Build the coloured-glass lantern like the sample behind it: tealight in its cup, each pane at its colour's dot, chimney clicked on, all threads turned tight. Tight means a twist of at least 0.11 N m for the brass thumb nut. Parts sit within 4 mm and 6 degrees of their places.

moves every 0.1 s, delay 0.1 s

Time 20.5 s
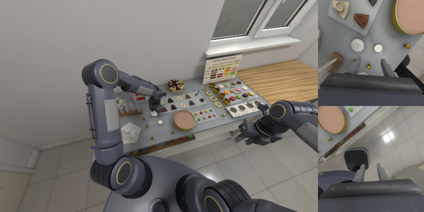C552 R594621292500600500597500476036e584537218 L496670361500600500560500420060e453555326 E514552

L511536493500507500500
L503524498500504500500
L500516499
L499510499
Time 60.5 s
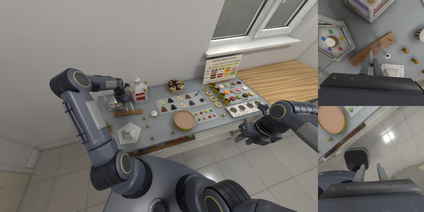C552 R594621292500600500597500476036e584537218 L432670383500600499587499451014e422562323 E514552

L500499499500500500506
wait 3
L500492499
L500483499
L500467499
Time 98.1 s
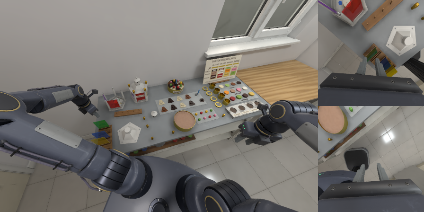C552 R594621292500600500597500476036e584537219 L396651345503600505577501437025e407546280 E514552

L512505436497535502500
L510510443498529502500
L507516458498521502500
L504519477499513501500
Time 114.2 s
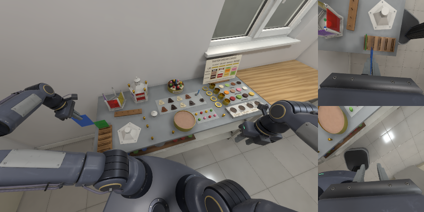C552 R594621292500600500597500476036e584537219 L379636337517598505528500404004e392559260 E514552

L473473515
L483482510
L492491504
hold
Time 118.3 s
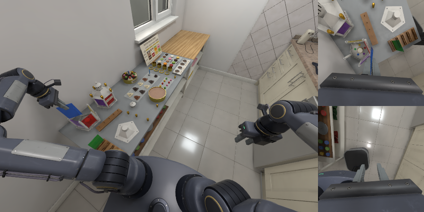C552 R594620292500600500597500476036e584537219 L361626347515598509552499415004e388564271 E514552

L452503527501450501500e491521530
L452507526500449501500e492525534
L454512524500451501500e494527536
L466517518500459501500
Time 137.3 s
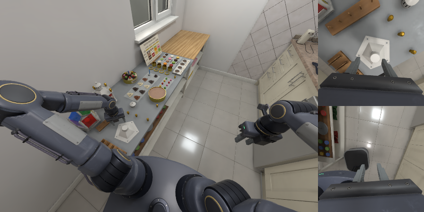C552 R594621292500600500597500476036e584537219 L432667342499600502594500534065e405552294 E514552

L505517497
L501510499
L500504499
hold
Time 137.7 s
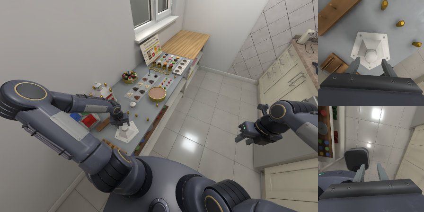C552 R594621292500600500597500476036e584537218 L436675340500600500597500526065e404557300 E514552

hold
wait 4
L499500500
hold
hold
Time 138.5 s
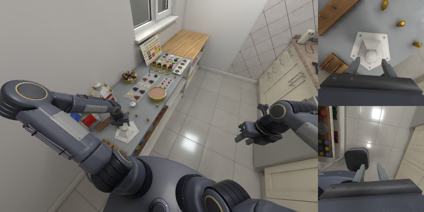C552 R594621292500600500597500476036e584537218 L436675340500600501597500526065e404557300 E514552

hold
L500504500
L500508500499500501500
L500514500
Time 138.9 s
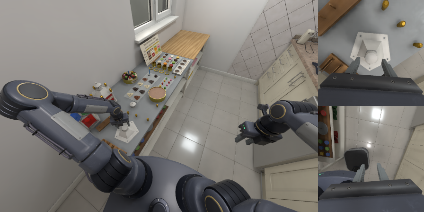C552 R594621292500600500597500476036e584537219 L436677340500600500597500526065e403557301 E514552

L501518500
L501516500
L500510500
L500504499
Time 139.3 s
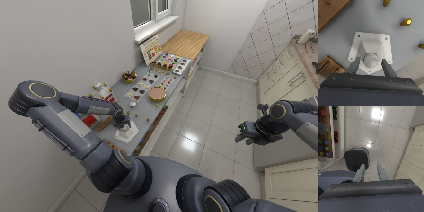C552 R594621292500600500597500476036e584537218 L436683340499600499597501526065e403562306 E514552

L500501499
Le497502498
hold
hold
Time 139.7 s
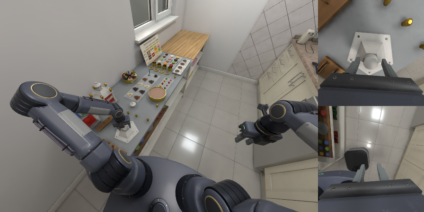C552 R594621292500600500597500476036e584537218 L436684341499600500597501526065e402563307 E514552

L500499499500500500469
hold
hold
hold
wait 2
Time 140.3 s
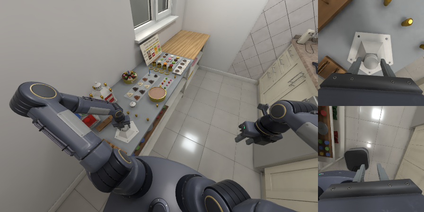C552 R594620292500600500597500476036e584537218 L436684341499600499597501526051e402563307 E514552

hold
hold
L500500499500500500492
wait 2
L500492499
L499483499
L496467500
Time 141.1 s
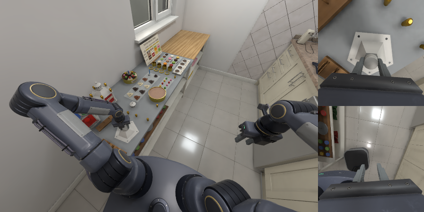C552 R594620292500600500597500476036e584537218 L436683340499600499597501526041e402563306 E514552

L491454501501499500500
L479444505
L465444508500498500500e511472458
L453450511e507481466
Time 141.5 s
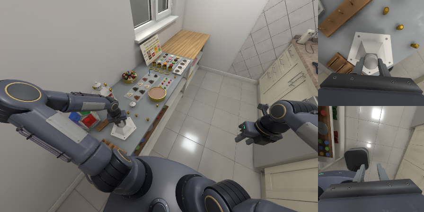C552 R594620292500600500597500476036e584537218 L432666342500600500596500527041e406551294 E514552

L446460513500498500500
L440466515500498500500
L437470515500498501500
L436472515500498501500
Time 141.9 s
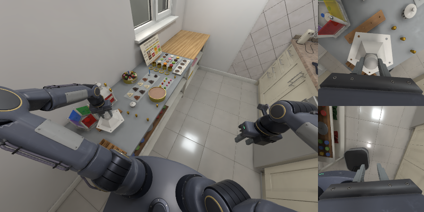C552 R594621292500600500597500476036e584537219 L411649347500600500596500530041e408546283 E514552

L439473515500498501500e484513502
L436471516500497500500
L437473516
L435477516500498501500
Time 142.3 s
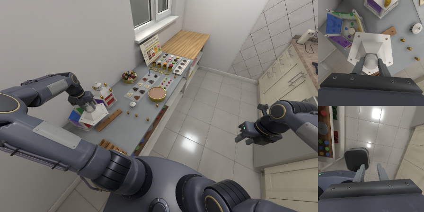C552 R594621292500600500597500476036e584537219 L385638354500600499595500533041e402551283 E514552

L437485516500498501500
L445504514
L457522511501499501500e479536519
L474530506
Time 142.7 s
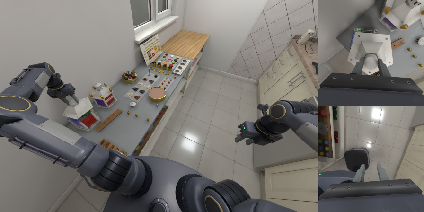C552 R594621292500600500597500476036e584537218 L360633361501600499594500535041e394562292 E514552

L488529502501499501500
L498520500
L501513500
L501505500
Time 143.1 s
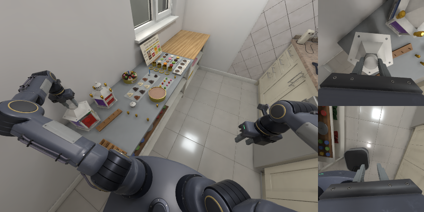C552 R594620292500600500597500476036e584537218 L353644362500600500593500536041e389571295 E514552

hold
L501498499
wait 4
L502498499
hold
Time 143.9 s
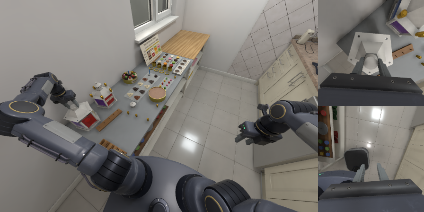C552 R594621292500600500597500476036e584537218 L353646363500600500593500536041e389571295 E514552

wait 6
L500500499
L500502499
L500504499499499501500
L500504499
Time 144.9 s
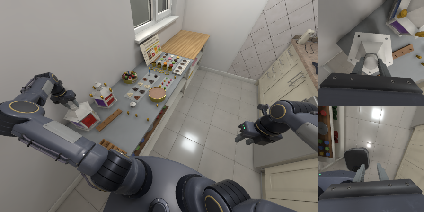C552 R594621292500600500597500476036e584537218 L353647363500600500593500536041e389572295 E514552

L501504499500500500500
L500504499
L501504498
L501504498
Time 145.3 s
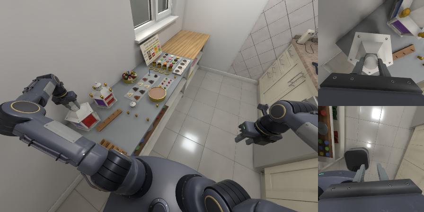C552 R594621292500600500597500476036e584537218 L353649363500600499593501536041e389573295 E514552

L501504499
L500503499
L500502499
hold
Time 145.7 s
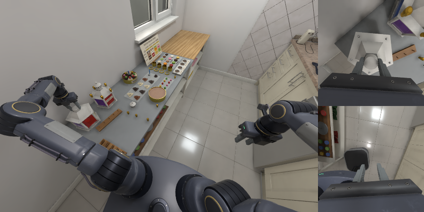C552 R594621292500600500597500476036e584537218 L353651363500600499593501536041e388573296 E514552

hold
L501499499
hold
L501500499
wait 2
L501501499500500501517
hold
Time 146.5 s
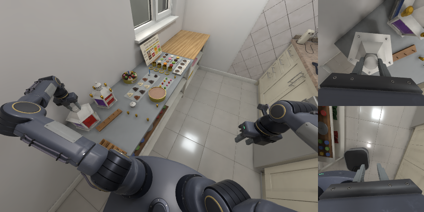C552 R594621292500600500597500476036e584537219 L353652363500600500593500536041e388574296 E514552

hold
hold
hold
L501498499500500500500
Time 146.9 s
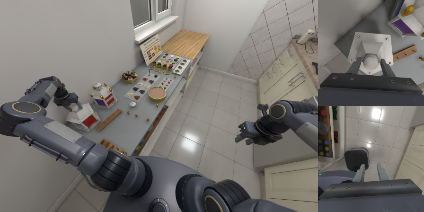C552 R594621292500600500597500476036e584537218 L353652363499600499593501536058e388574296 E514552

L501494499
L501488499
L504479500
L510470502
